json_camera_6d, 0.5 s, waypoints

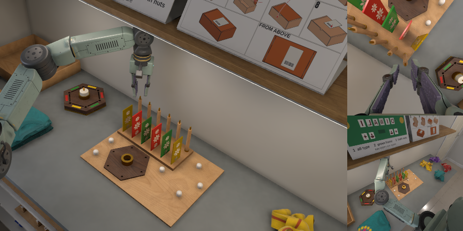R -128 -97 1387, -9 75 65, -99 -12 -1, 28. Base. Camera 1025, 9 -75 -66
{"arm": {"position": [-0.128, -0.097, 1.387], "rotation": [-0.068, 0.649, -0.758, -0.993, -0.116, -0.010], "gripper": 0.028}, "base": [0.000, 0.000, 0.000]}

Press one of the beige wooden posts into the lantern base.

{"arm": {"position": [-0.133, -0.061, 1.418], "rotation": [-0.077, 0.648, -0.758, -0.993, -0.121, -0.003], "gripper": 0.028}, "base": [0.000, 0.000, 0.000]}
